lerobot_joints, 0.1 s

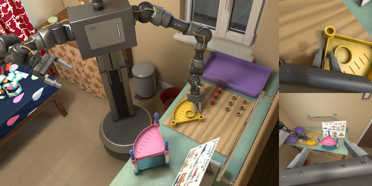R joints 100 67 -58 121 -62 23 -76, 489 -247 671, 42 74 -53, 87 -49 0, 110. L joints 49 60 -121 85 13 -20 -86, 446 477 34, 56 -7 -83, -11 -99 0, 22. Torso joints 906. Base. Camera 1391 -64 1444, -66 11 -75, 27 96 -10
{"right_j1.pos": 100.3, "right_j2.pos": 67.2, "right_j3.pos": -57.8, "right_j4.pos": 121.1, "right_j5.pos": -62.0, "right_j6.pos": 22.9, "right_j7.pos": -75.5, "right_grip.pos": 100, "left_j1.pos": 49.4, "left_j2.pos": 60.4, "left_j3.pos": -120.6, "left_j4.pos": 85.4, "left_j5.pos": 13.4, "left_j6.pos": -20.3, "left_j7.pos": -85.8, "left_grip.pos": 20, "t1.pos": 906.3, "forward.pos": 0.0, "left.pos": 0.0, "turn_left.pos": 0.0}

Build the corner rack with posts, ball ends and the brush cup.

{"right_j1.pos": 100.2, "right_j2.pos": 67.2, "right_j3.pos": -57.8, "right_j4.pos": 121.1, "right_j5.pos": -62.0, "right_j6.pos": 22.9, "right_j7.pos": -75.5, "right_grip.pos": 100, "left_j1.pos": 49.1, "left_j2.pos": 59.8, "left_j3.pos": -120.5, "left_j4.pos": 84.5, "left_j5.pos": 13.5, "left_j6.pos": -20.1, "left_j7.pos": -85.6, "left_grip.pos": 20, "t1.pos": 906.3, "forward.pos": 0.0, "left.pos": 0.0, "turn_left.pos": 0.0}
